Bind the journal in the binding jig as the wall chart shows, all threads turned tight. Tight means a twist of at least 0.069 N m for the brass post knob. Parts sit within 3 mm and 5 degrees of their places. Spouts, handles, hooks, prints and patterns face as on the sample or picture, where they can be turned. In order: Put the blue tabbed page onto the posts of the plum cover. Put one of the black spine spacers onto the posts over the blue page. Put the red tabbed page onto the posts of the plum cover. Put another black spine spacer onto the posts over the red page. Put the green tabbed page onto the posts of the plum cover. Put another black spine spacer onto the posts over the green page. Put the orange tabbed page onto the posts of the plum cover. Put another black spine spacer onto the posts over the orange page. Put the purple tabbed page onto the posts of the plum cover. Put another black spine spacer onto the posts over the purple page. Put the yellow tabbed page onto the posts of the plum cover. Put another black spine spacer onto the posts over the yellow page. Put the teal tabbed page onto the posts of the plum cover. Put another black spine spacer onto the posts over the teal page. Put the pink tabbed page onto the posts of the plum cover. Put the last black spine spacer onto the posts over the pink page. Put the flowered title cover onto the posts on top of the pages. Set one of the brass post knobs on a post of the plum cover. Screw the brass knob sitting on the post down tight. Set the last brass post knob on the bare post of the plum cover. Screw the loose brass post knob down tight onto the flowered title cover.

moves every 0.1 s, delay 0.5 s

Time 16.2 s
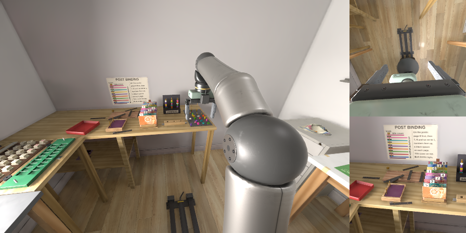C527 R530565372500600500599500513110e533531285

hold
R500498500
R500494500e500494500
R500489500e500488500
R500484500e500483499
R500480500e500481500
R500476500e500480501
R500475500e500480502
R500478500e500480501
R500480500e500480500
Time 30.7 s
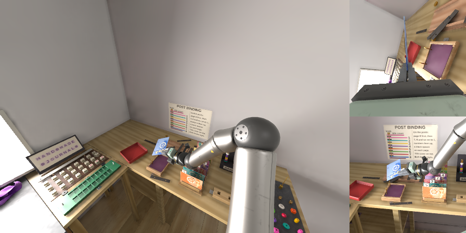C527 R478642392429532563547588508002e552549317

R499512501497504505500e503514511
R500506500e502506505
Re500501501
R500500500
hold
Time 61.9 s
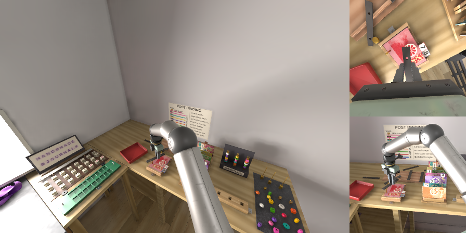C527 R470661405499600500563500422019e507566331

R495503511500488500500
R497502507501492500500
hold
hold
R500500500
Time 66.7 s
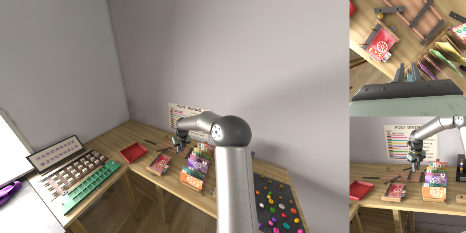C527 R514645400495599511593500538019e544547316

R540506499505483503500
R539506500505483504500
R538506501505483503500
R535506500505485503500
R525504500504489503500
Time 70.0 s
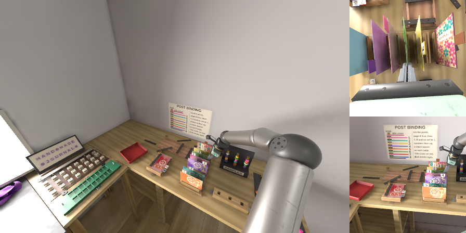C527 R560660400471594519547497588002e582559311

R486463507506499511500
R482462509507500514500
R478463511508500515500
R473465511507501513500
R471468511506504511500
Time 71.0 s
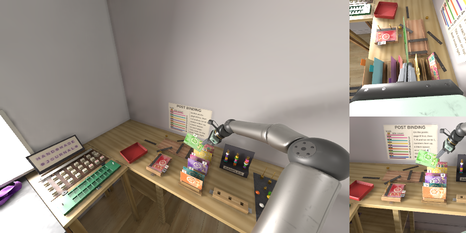C527 R544628407445577534550497587002e586554301

R460497493495515501500
R461501492495515501500
R461502491495515500500
R463505491496516501500
R465507490497516502500
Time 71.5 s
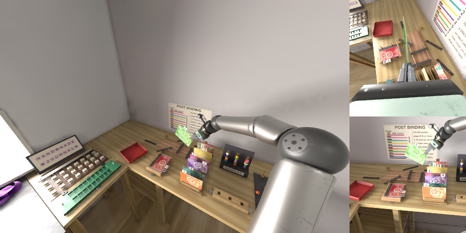C527 R522621406453577544572505569002e570543299

R468509489498516502500
R470510490499517503500
R473511490500517504500
R476512491501516505500
R479513491502515507500
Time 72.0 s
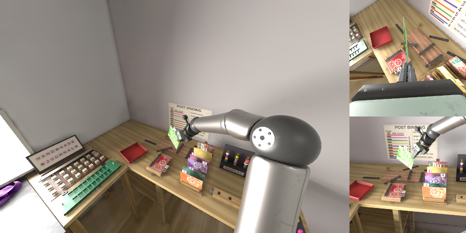C527 R503623402464579549588511547002e549536296

R481514492503515508500
R484514493503514509500
R485514494503512511500
R489515495503511513500
R491515496503510514500e491504506
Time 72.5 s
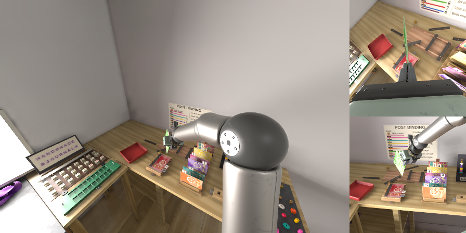C527 R489629396474576559597519518002e532533292

R492515496502508515500e497505511
R493515497502506516500e502505515
R494515498501505517500e506507519
R493515498501505517500e508508521
R494514499501504517500e509509522
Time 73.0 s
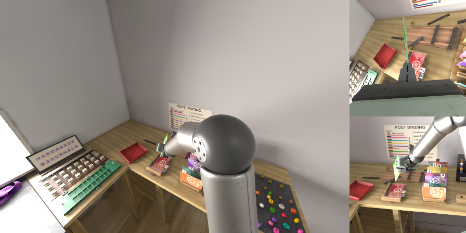C527 R482637393473567569592540497002e521535292

R495513499500502518500e509511523
R495513499499501518500e510512524
R494513499499500518500
R494512500499500518500
R495512500498500518500
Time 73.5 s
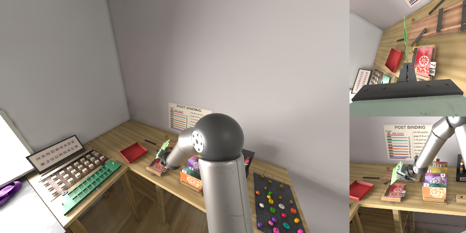C527 R478645392461554574574567490002e523539302

R495511499498499517500
R496510499498498516500
R497508500499499512500
R498505500499499507500
R499502500499500503500
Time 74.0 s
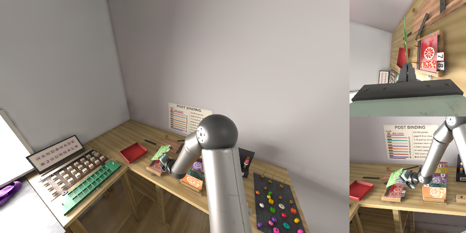C527 R475653392444539573544589486002e529547316

R500501500500500501500
hold
hold
hold
R500502500
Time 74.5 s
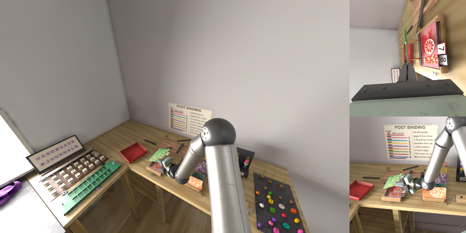C527 R473656391438531572529594485002e534554325

R501505500501500500500
R501508500
R501510499501500499500
R500510499
R499512499499500498500
R499514500498500497500
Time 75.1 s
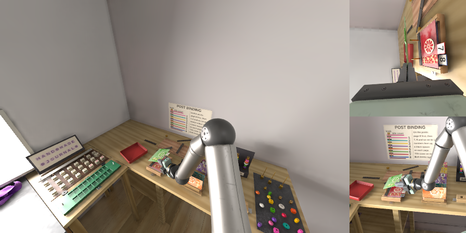C527 R474657391437530572529595486002e534555326

R499515501498499496500
R500513501498500496500
R500508500499500497500
R500504500
hold
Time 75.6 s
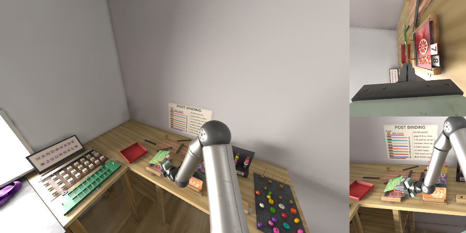C527 R473663391438532572532594485002e533559330

hold
hold
hold
R500500500500500500532
hold
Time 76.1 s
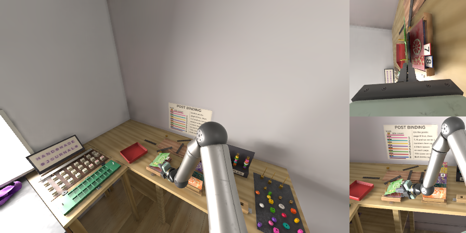C527 R473667391439536571536592484002e532560331

hold
hold
R500500500498501500500
R501501499496501500500
R502503498493502500500
R503505498490503499500
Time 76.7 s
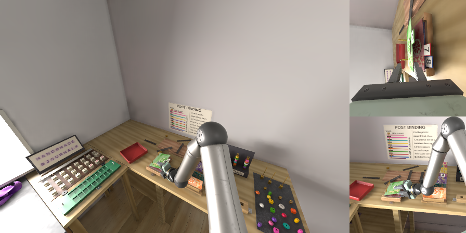C527 R473667391439536571536592484034e532560331

R504506497487504498500
R506506495485504497500
R507503493486503496500
R508499491487502493500
R508494492488501491500
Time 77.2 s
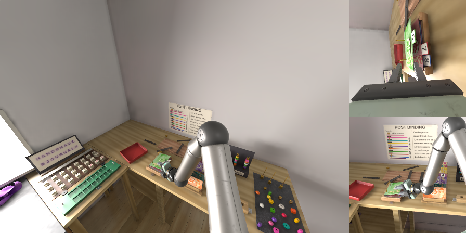C527 R474669391442546568536589471034e532558329

R506488496489502491500
R504486505490503490500
R501486515492504490500
R499490525492505491500
R498494532492506492500
